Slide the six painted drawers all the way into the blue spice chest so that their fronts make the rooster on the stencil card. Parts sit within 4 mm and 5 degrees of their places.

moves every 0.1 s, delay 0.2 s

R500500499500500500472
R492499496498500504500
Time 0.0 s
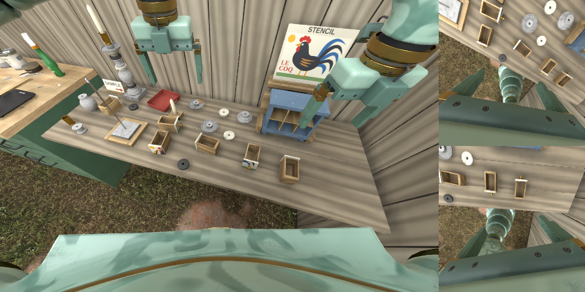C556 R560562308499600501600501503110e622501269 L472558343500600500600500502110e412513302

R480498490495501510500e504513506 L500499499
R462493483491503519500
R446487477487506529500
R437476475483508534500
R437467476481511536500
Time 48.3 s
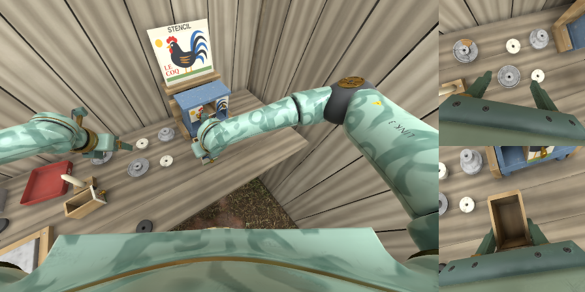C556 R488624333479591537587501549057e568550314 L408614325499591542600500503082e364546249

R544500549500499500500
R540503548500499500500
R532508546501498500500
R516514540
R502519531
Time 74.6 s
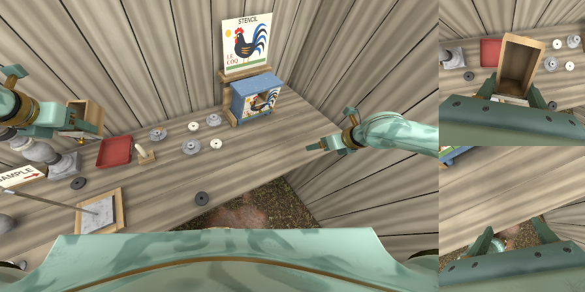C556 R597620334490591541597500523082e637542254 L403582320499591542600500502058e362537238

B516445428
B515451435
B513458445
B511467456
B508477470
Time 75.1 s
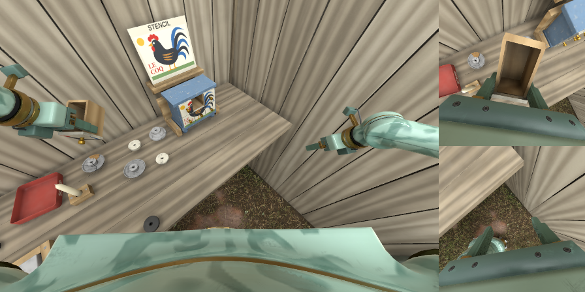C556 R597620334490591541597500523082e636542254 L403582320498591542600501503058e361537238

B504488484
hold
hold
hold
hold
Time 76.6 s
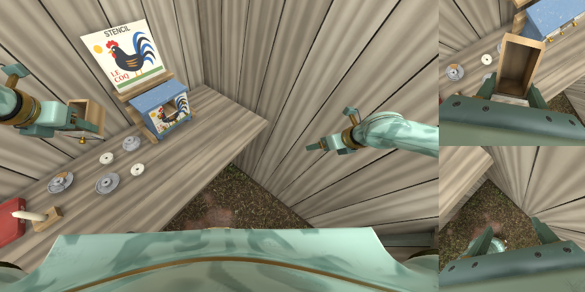C556 R597620334490590541597500523082e637542255 L405581321498591541600500504058e362538241

L553483532491482499500
L555487533491481498500
L555500532491481497500
L553516530491481496500
L548532527493483495500
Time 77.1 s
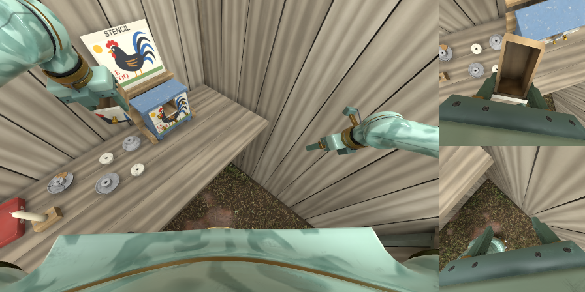C556 R597620334490591541597500523082e637542254 L427575335491596525595500531058e377544279

L543543525494485495500
L539550522495486495500
L538553521495487495500
L537553521496487494500e540535513
L534550522496488494500e541533510
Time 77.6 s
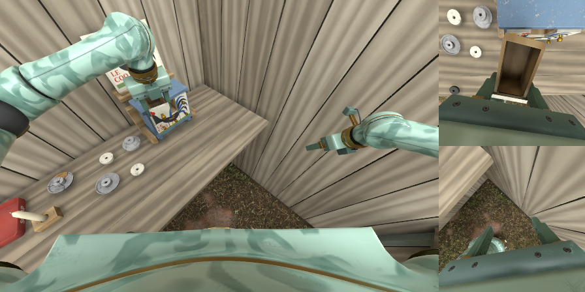C556 R597620334490591541597500523082e637542254 L451591349493599508582501557058e399549299

L521541524497490495500
L506531526498492497500
L493518523500495498500
L488509517
L490503509501499499500
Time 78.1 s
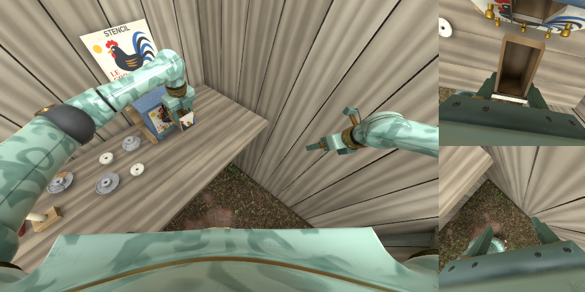C556 R597620334490591541597500523082e637542254 L465613361500600499569501572058e419561305

L495501503
hold
hold
hold
hold
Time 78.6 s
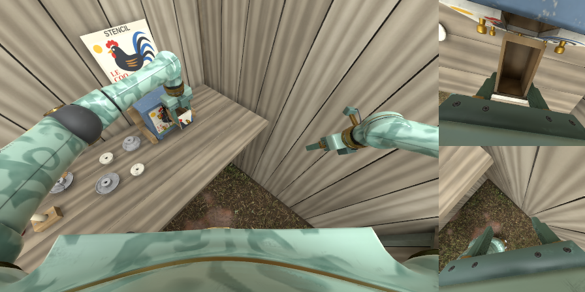C556 R597620334490591541597500523082e637542254 L461615366501600500568499574058e421561306

hold
L499500500
hold
L499499499
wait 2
L497499502
L494499505
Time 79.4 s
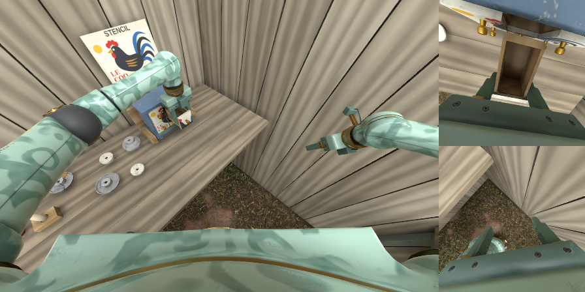C556 R597620334490591541597500523082e637542254 L461615366501600500568499574058e421561305

L493499507
L492499507
L491499508
L489499510
L486499512
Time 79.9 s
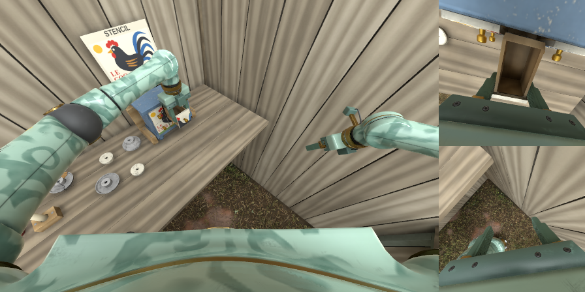C556 R597620334490591541597500523082e637542254 L458615368501600499568500574058e422561306

L485499513
L487500511
L491499508
L495499504
hold
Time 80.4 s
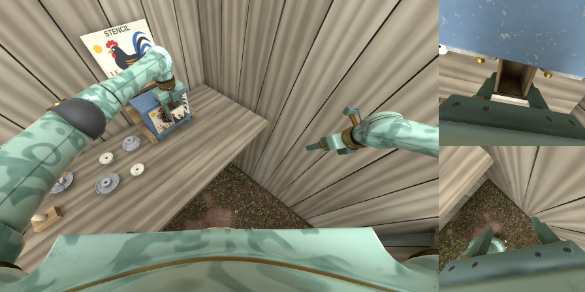C556 R597620334490591541597500523082e637542254 L452615374502600499568500573058e425559307

hold
hold
L500500499500500500521
hold
hold
hold
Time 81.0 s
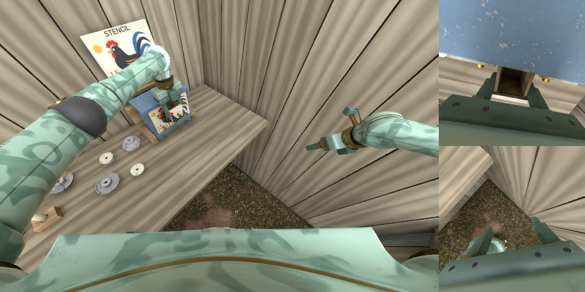C556 R597620334490591541597500523082e637542254 L451615376501600500568499574063e425558308

L503500497504500505500
L509501492511500513500
L515502486517501519500
L518501483520501521500
L515501485517500517500
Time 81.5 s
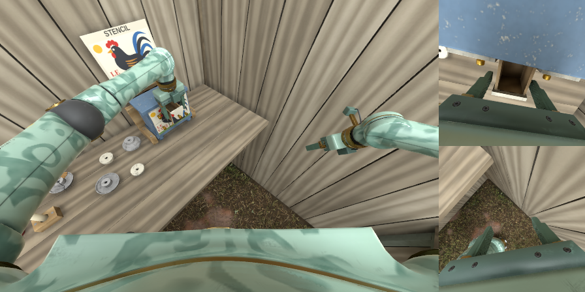C556 R597620334490591541597500523082e637542254 L452616374493600506568500574079e423560306

L509500492510500510500
L503500497503500504462
hold
L500499500500500500500
hold
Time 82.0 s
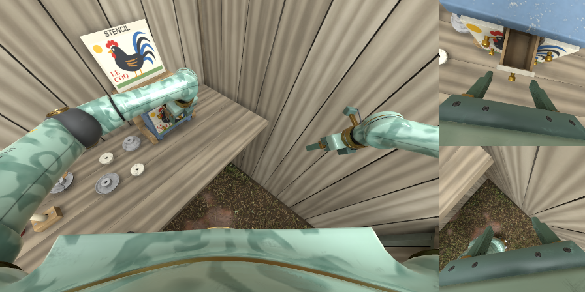C556 R597620334490591541597500523082e637542254 L458616369470591529568500573070e420563305

L498499502
L493500506
L488500510
L485500512
L484499514
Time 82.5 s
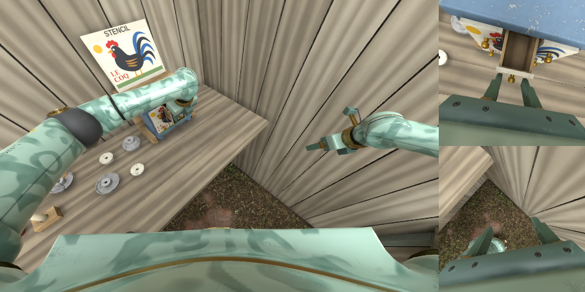C556 R597620334490591541597500523082e637542254 L457616370469591529568500573041e420563305

L483499516
L484500515
L487500511
L491499507
L494499505
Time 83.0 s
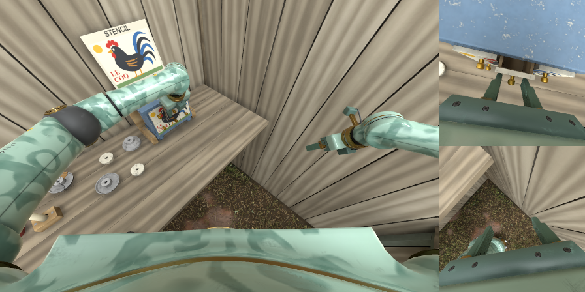C556 R597620334490591541597500523082e637542254 L449616377470591528568500573041e420562305

hold
L499500501
hold
hold
L507499493
L515498483500501500500
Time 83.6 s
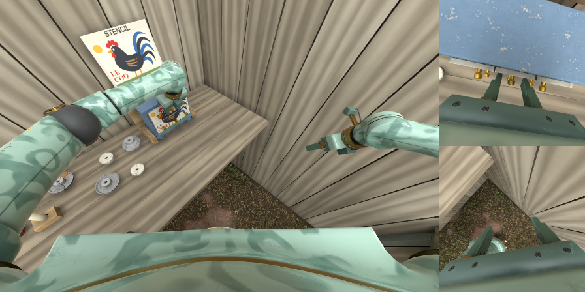C556 R597620334490591541597500523082e637542254 L446616380470591529568500573041e420561305

L522497469500505500500
L521497457500510500540
L507499448500520500540
L489502444499528500540
L479503443499532501534
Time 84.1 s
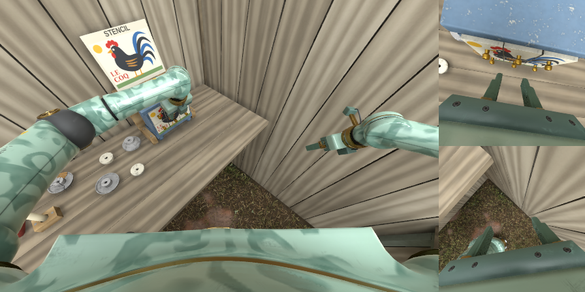C556 R597620334490591541597500523082e637542254 L454615368472591531573499568046e415563303

L479503445499532501500
L482503451499529500500
L485502459499524500500
L489501469499518500500
L492501478499513500500
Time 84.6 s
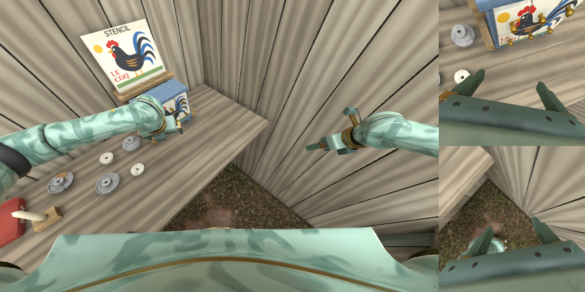C556 R597620334490590541597500523082e637542254 L447616341491590542597500522110e388565285

L495501488499507500500
L498500496
hold
hold
hold
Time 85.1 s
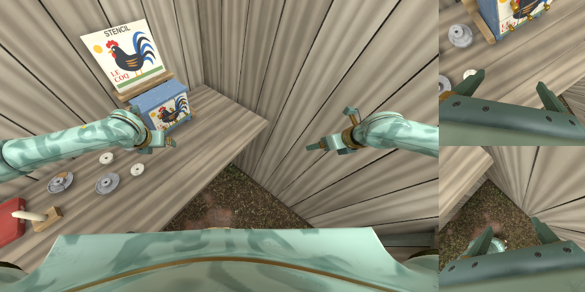C556 R597620334490591541597500523082e637542254 L443617331499591542600500502110e379564275

hold
hold
hold
hold
hold
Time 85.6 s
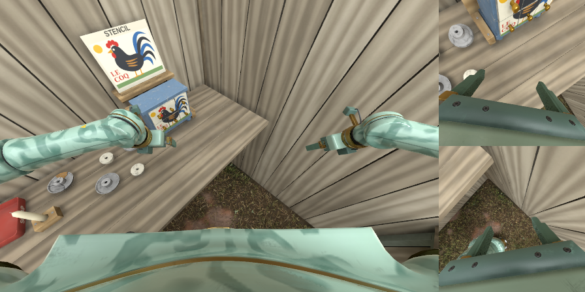C556 R597620334490591541597500523082e637542254 L443617331499591542600500503110e379564275

hold
hold
hold
hold
hold
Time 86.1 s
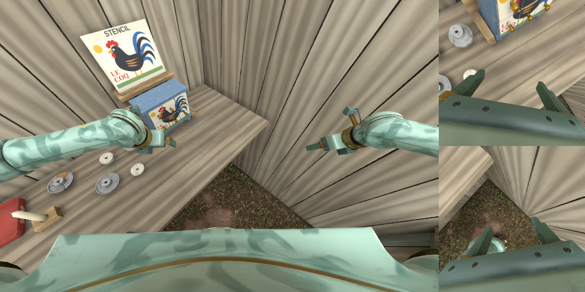C556 R597620334490591541597500523082e637542254 L443617331499591542600500503110e379564275

done
